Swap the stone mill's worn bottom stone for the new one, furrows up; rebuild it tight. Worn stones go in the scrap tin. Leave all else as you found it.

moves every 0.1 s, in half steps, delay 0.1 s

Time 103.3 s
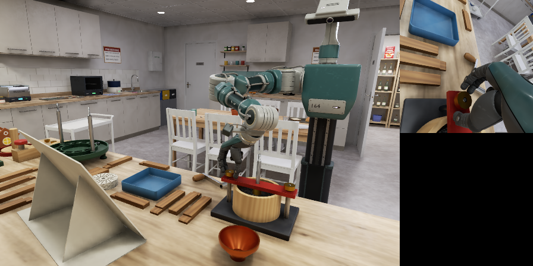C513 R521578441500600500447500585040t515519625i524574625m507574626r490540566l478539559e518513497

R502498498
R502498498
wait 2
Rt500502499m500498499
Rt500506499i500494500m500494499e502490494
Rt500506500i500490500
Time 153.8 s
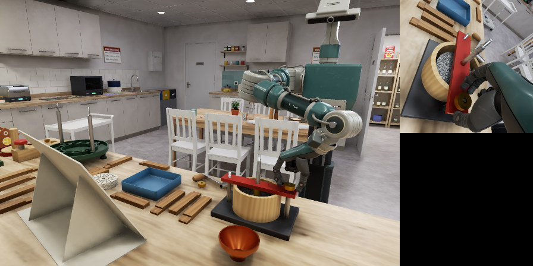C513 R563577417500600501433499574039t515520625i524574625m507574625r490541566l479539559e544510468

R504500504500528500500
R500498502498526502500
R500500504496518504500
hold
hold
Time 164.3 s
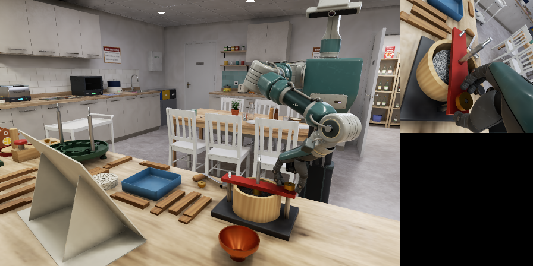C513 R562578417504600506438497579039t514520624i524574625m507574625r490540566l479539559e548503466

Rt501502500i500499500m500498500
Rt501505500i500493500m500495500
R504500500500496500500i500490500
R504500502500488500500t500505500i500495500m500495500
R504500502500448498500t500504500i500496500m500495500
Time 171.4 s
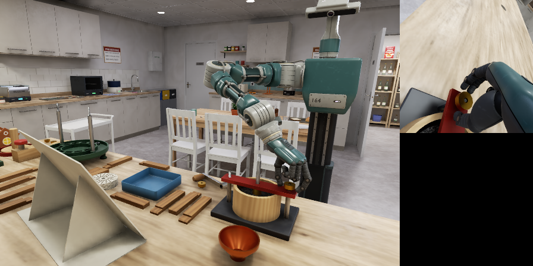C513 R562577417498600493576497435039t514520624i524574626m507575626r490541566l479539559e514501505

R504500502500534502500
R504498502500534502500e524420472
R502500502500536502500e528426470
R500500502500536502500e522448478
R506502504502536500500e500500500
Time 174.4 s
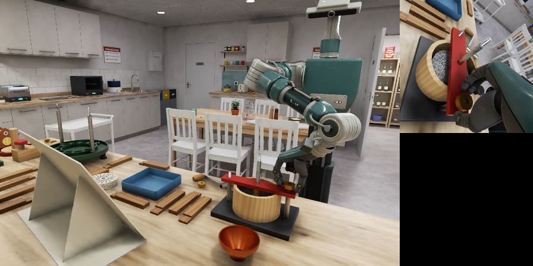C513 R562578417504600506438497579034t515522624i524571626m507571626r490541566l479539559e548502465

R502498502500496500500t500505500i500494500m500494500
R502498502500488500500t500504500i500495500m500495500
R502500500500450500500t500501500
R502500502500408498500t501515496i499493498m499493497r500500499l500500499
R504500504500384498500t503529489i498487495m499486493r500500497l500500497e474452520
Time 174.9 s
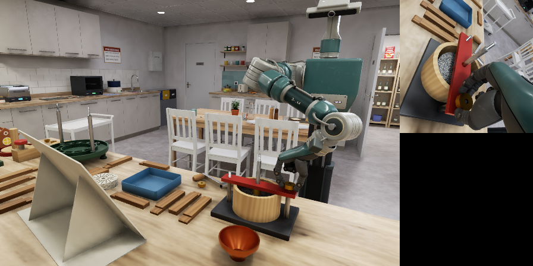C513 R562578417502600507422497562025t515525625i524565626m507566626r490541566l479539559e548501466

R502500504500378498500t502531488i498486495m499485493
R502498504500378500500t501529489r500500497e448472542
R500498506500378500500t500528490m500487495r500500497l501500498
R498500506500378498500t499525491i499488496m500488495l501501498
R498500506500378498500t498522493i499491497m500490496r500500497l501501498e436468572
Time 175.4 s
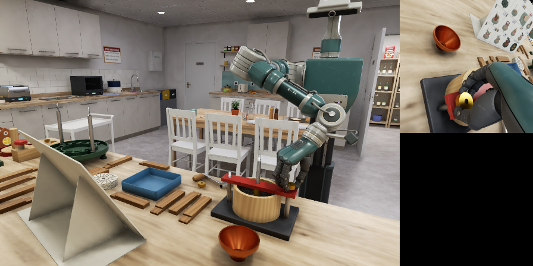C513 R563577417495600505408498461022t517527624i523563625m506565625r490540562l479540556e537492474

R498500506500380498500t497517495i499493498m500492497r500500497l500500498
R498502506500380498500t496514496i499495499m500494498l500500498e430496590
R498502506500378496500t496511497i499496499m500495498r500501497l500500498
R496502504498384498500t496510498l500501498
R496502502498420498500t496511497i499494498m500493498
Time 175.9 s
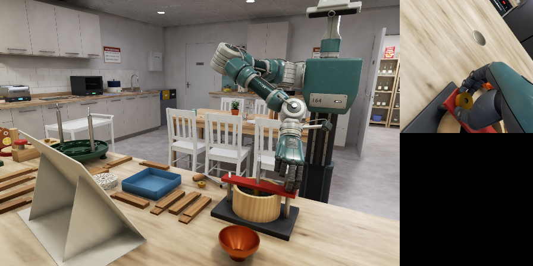C513 R563577417493600499489498401023t516527624i524564625m507566625r491541558l479540553e521487494

R496500500498458498500t497516496i499492498m499491497r499501499
R496502500500480500500t497517495i498491498m499490497l500501499e504482502
R494502500500486500500r499501499
R494502500502486500500r500502499
R494502500502486500500t497515496i499492498m500491497
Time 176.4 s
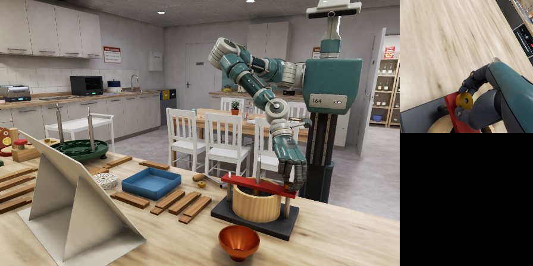C513 R563577418494600495523497403022t516527624i524564626m506566625r490542556l478542551e519483499

R494502500500486500500t497514496i499493498
R494502500500486500500t497513496m500492497
R494502500500486500500t497512497i499494498m500493498
R494502500502486500500t497511497
R494502500502486500500e520474482
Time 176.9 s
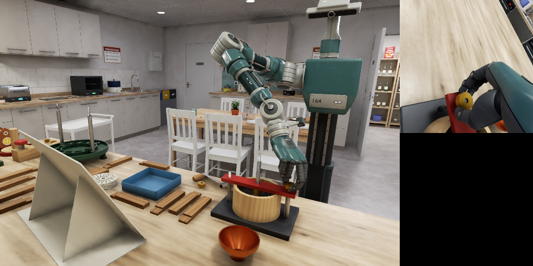C513 R563577418495600495537497407023t515527624i524564625m507566626r490543556l478542551e521478497

R496504500502486502500
R494502500500488502500t497512496m499492497e520480482
R494502498500488502500e506496494
R496502500500486500500t497514496i499493498m500491497e484522510
R498502500500476500500t498518495i498491498m500490497
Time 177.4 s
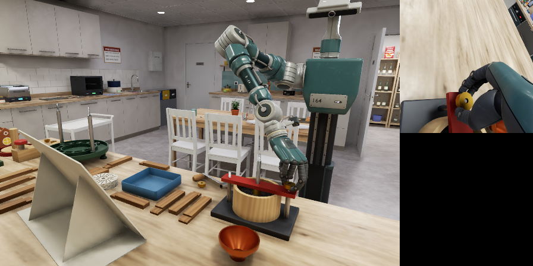C513 R563577418495600494549497413023t515527624i524564625m506566625r490543556l478542551e525473495

R498502500502468500500t499523493i498489497m500488496
R498500500502464498500i498490497e448618550
R498500500500462498500t499521494i499491497m499489496
R498500500500462498500t498518495i499492498m499490497
R498500498500462498500t498515496i499493498m499491497
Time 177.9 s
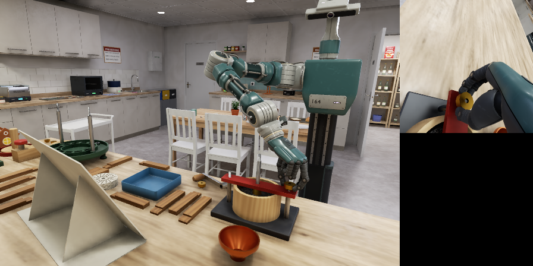C513 R562577418497600493572497431022t515528624i524563625m507566626r490543556l478542551e515493504

R498500498500452498500t498513496i499495498m500492497
R498500498500428500500t498511497i499496499m500494498
R498498498500408500500t498509498i499496499e526548450
R498498496500392498500t498510498m499493498
R498498496500382498500t498511497i499494498m499492497e561526406
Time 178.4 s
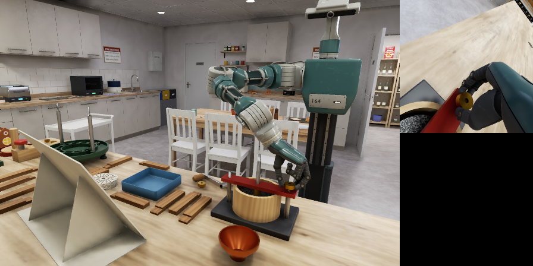C513 R562577418500600493598498482023t514527624i524564626m507567626r490543556l478542551e516507500

R498498496500378498500
R498496494500378498500t498510497i499495498e587506396
R500496494502378498500t498510497i499494498
R500496494502378500500t498513497i498492498m500490497e592494415
R502496496502378500500t499516495i498490497m500488495
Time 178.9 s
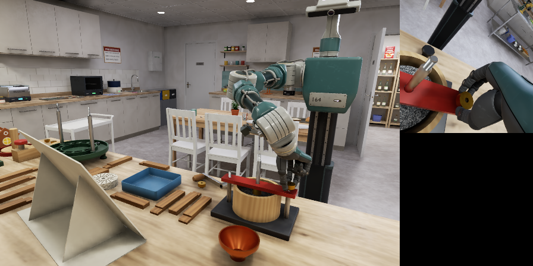C513 R561578418507600498555498584023t514528624i524565625m506567626r490543556l478542551e538510473

R502496498500386500500t499518494i498489497m500487495e564486448
R502496498502426500500t500517495
Ri498491497
R504496502500494500500t501516495
Rt501515496i499492498m499489496
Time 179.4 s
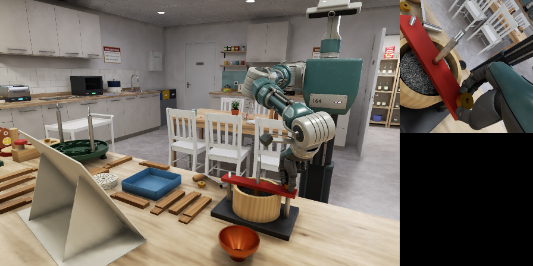C513 R561578418507600503503497600022t513528624i524563625m507567626r490543556l478542551e546508467

Ri499493498
R504496500t501512497i499495498m499492497
R504496500500502502500t500504499i499498499m500497499
Rt500499500i499500500m501500500
R504496500500504500500t500499500i500501500m501501500
R504498502500512500500t500498500i500502500m500501500
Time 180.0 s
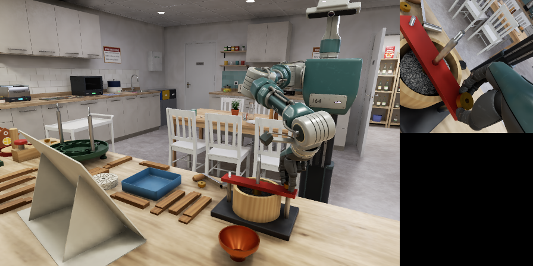C513 R561577418507600502504498600025t513526624i523565625m507568626r490543556l478542551e546508467

R504498502500550500500t500498500i500502500m500502500
R504500502500592502500t500494500i500506500m500505499r500499501l500499501e462514530
R502500504500618502500t501494500i500508500m500506499r500499502
R504500504500622500500i500508499m499504499r500498506l501498505e424508568
R504500506500622500500t501498500i500503500m499501500r500499504l500499503
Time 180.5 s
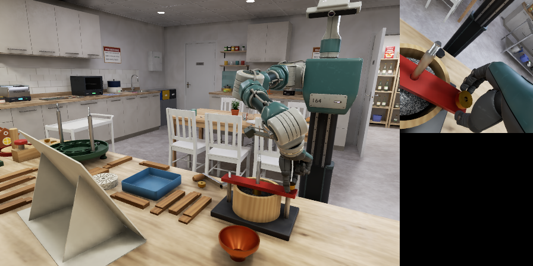C513 R562577417506600498563498577038t514521624i524573625m507574625r490542557l478541552e539510473

R506500506500622500500r500498506l501499506e415498594
R508500506500622500500t501500500m500499500r500499505
R508498502500622502500i500499500l501499504e433482598
R508500502500614502500l500500502e450470584
R506500502500604502500r500500501l500500501e466456562
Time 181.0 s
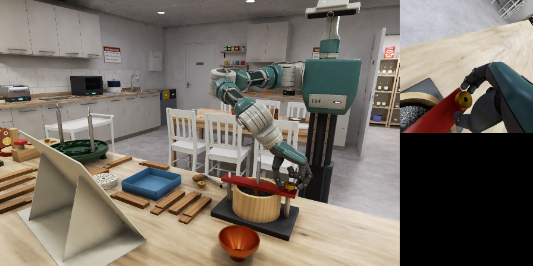C513 R561577418501600494598498482040t515520624i524574625m506574625r490540565l479539559e519509495

R506502502498586500500
R506500500498560500500
R506502502500542500500e500460504
R502500500500536502500
R502500502500534502500e510446490
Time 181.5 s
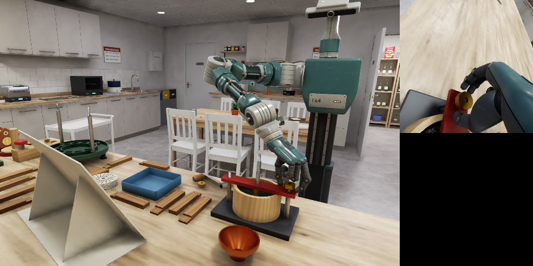C513 R562577417497600494569498428039t515520624i524574625m506574625r490540566l479539559e514495504

R504500502500534500500e520432478
R502500502500536500500e528428470
R502500502500536502500e524448478
R506500502502536502500e502498498
R506500502500538500500e480544518
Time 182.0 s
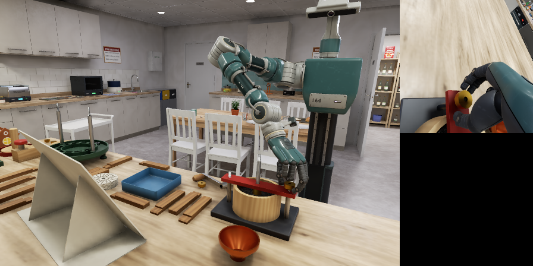C513 R562577418495600494548497413039t515520624i524574625m506574625r490540566l479539559e519481499

R502498500500540500500e474566526
R502498500500540502500e478568522
R504498498500538502500e486562512
R504496498498544502500
R504502500500568502500
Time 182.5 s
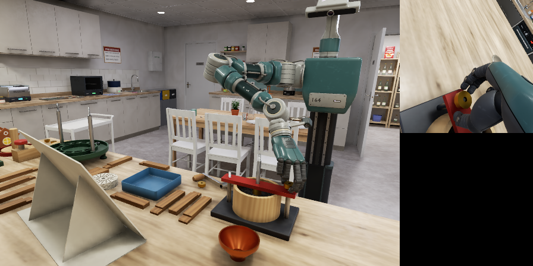C513 R562577418494600497516498401039t515520624i524574625m506574625r490540566l479539559e514495504

R504502500500596502500e522538452
R502498496500614502500
R502498496500622504500
R502496498500622504500
R504498500502622504500e570512410
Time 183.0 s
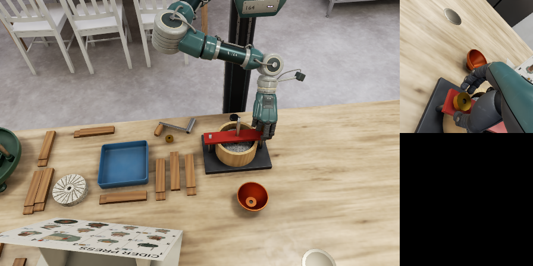C553 R553693399494600499487498401039t515520624i524574625m506574625r490540566l479539559e477621438

R502498501499622504500e609504473
R502498501499622504500e610480478
R501498503501622503500e594490487
R502496501501624503500e588482492
R501498503501624503500e580478497
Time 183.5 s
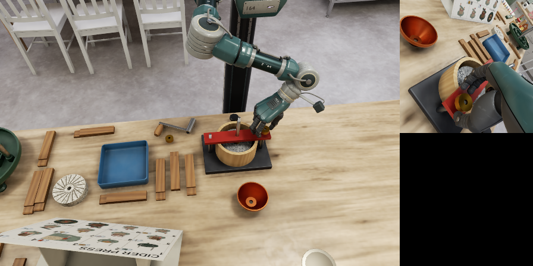C553 R553694400496600506403498474039t515520624i524574625m506574625r490540566l479539559e506622432

R502496501499616502500e564478498
R502496501499578502500
R501496503500534500500
hold
hold
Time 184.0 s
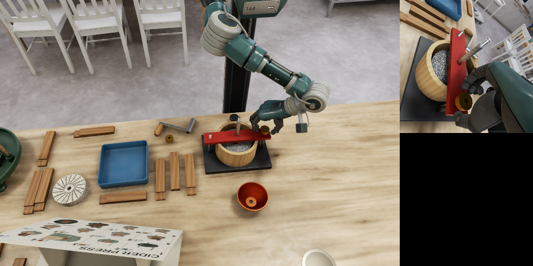C553 R553693400500600508405497531039t515520624i524574625m506574625r490540566l479539559e514619432

R503500502t500502500i500498500m500498500
Rt500507500i500492500m500495500
R502500501500496500500t500509500i500495500
R501500503500486500500t500504500i500495500m500495500
R501500503500448500500t500503500i500496500m500495500
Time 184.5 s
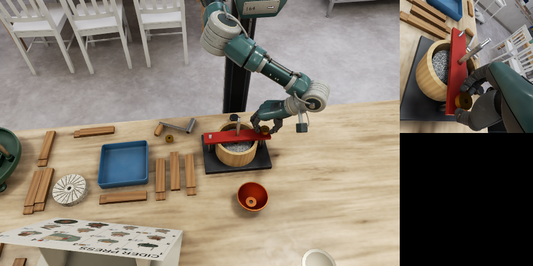C553 R553693400500600508404498527028t515526624i524568625m506569625r490540566l479539559e513619432

R501500503500408500500t500499500i500499500m500498500e480462501
R501500506500384500500t501512497i499495498m500495498r500500499l500500499
R499500504500380500500t502530489i498488495m499488494r500500497l500500497
R498500506501378498500t504544479i497480492m499481490l501500497
R497500505501378498500m499481491r500500497e416476510
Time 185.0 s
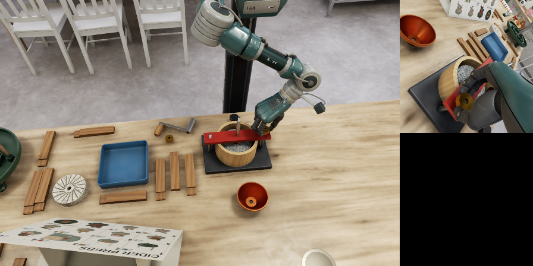C553 R554693399494600504415497447022t518528624i523564624m506566624r490540564l478539558e507611432

R495500504501378498500t502542479i498481493m500481491r500500497l501501498
R495500504501378498500t501540480m500482492l501500498e405476522
R495500504501378498500t499537483i499483494m500484493r500500497l500500498
R494502501501380498500t498532486i498486495m499486494r500500497l500500498e403474535
R494502501501380498500t497528490i498488497m499489496l500500498
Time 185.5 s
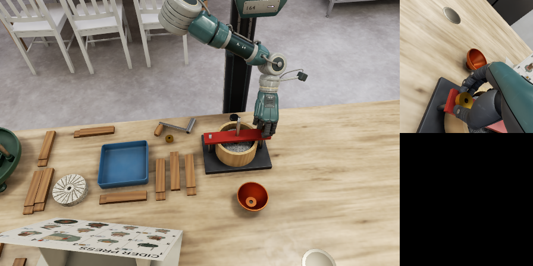C553 R554693400493600498506498400021t519529624i524564624m507565624r490540560l479540554e485604436

R494502501499386497500t496524492i498491498m499491497r500501497l500501498e438468533
R494502498499420497500t495521493l500501498
R495502497499458497500t495518495i499492498m500492498
R496502495500480500500t495515495r499501499l500501499
R495502497500484500500i499493498m500493498
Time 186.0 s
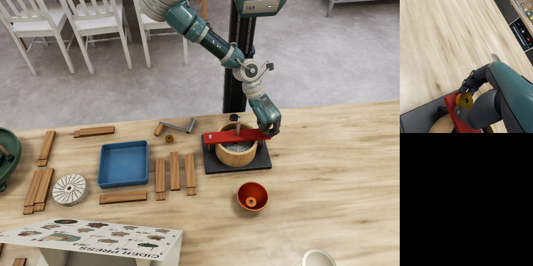C553 R553693400498600493570497429022t517528624i524564625m506566625r491541557l479541552e473598442

R495504497502486501500t496514495i499494498r499502499
R495504497502486501500t496516495i499493498m499492497
R496502495500486500500t497520493i498491497m499489496
R496502495500486500500t499526490i498488496m499487495
R496502495500486500500t499528489i498487495m500486494
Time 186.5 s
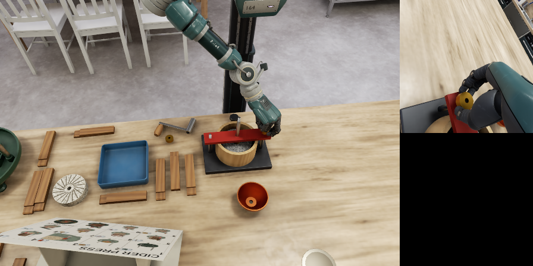C553 R553693401499600493580497440022t516528624i524564625m506566625r490543556l478541551e474594443

R496502495501486503500t500530488i498485495m500484494
R496502495501486503500e524478497
R495502497501486503500t499529489i497486496m499485494e518486498
R496502495500486500500t499527490i497488496m499486495e508496498
R496504495500486500500t499524492i498489497m499489496e496508499
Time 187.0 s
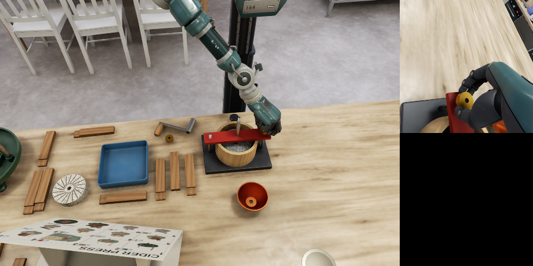C553 R553693401499600493588498452021t517529624i524564625m507566625r490543556l478541551e479589443

R498504496500484500500t498521493i498490497m499490497
R499504497500476500500t498519494i498491498
R501502498500466500500t498518495i498492498m500491497
R499502497501462498500t498517495i499493498m500492497e434614511
R499502497501462498500t498516495e453600512
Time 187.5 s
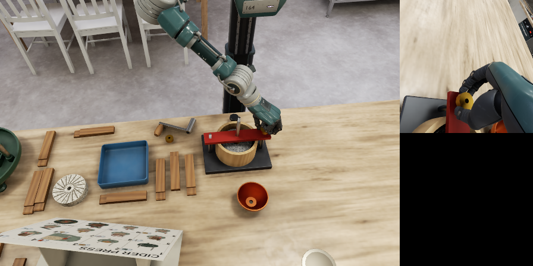C553 R553693400501600492596497472022t516528624i523564625m506566625r490543556l478541551e469600443

R499500497500462500500m500493498
R499500497500460500500t498518495m500491498
R499500497501444498500t499521493i498491497m499490496
R499500497501422498500
R501500496501402498500e560550469
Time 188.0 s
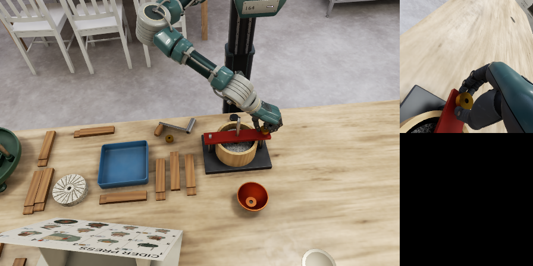C553 R552693400503600493599498512022t516528624i524564625m506566625r490543556l478541551e464619444

R502498494501388498500
R502498494501380498500t500523493i499489497m500488496e608522456
R502498494501378498500t500523492i499488496
R503496495501378498500e630504466
R505496496501378498500t499521493i498489497
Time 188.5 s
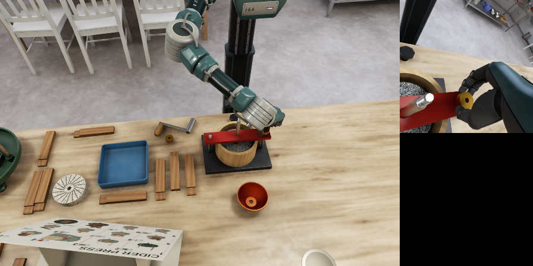C553 R552693400507600499544498590021t516529624i524564625m506567625r490543556l478541551e485627435

R504498498500378500500t500520494e619490485
R504500498502378501500t500518494i498490497m500488495
R504496501502396501500t501517495i498491497m500489496
R503498502502440501500t501515496i498492498m500491497
Rt501514496i498493498m499490496
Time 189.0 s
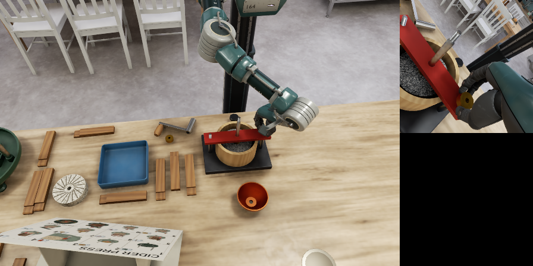C553 R552693399505600506449497586022t515529624i524564625m507567626r490543556l478541551e511625432

hold
Rt502514496i499494498m500491497
R503496502
R503492502t502515496i499493498m500491497
R502490504t502516496
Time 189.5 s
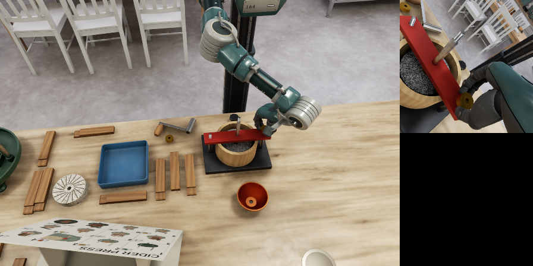C553 R552693399504600506447497585022t515528624i523564625m507567626r490543556l478541551e512625432

R502490504t502516495i499492497m499490496
R501492503
hold
Rt502519494i498492497m500490496
R502498504t503522493i498490497m500488496
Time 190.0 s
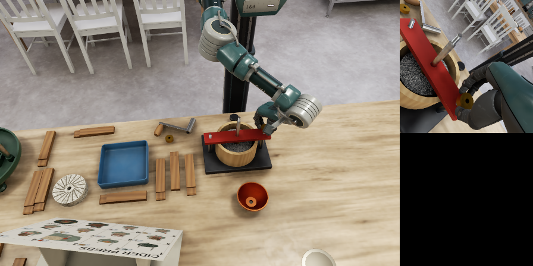C553 R552692399504600506447497585022t515528624i523563624m506567625r490543556l478541551e511624432

Rt503524492m500488495
R502492504t503525492i499489497m500487495
R502476504500504500500t503524492
R500466507500514500500t503523492m500488495
R500474517500534500500t503520493i498491497m499489496
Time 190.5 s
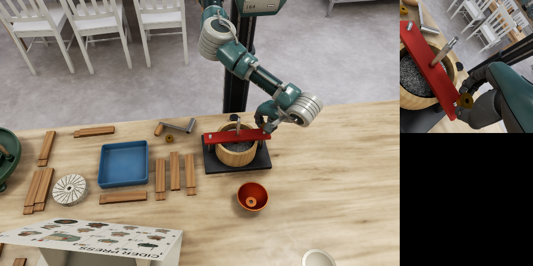C553 R552689399505600506448497586021t516528624i524563625m507566625r490543556l478541551e511623432

R498492528500552500500t502518494i498492497m499490496
R496510534500562500500t502517495i498493498m499491497e441512505
R496518534500566500500e434514508
R499520533501568498500t502518495i499492498e429516512
R500522532501568498500i499491497m500490496e424520516
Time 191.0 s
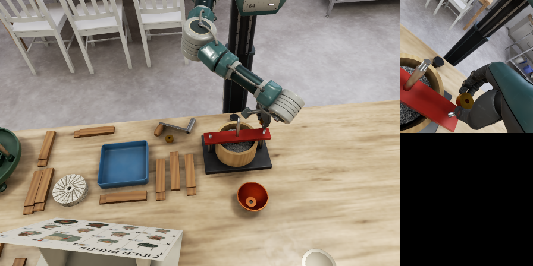C553 R551689406507600503494497600022t516528624i523564625m506567625r490543556l478541551e498624433

R500518532501568498500e422518522
R498518530500568500500e421514526
R500516529498568499500e421510530
R500520529498568499500e424510533
R501518527499570497500e426508537
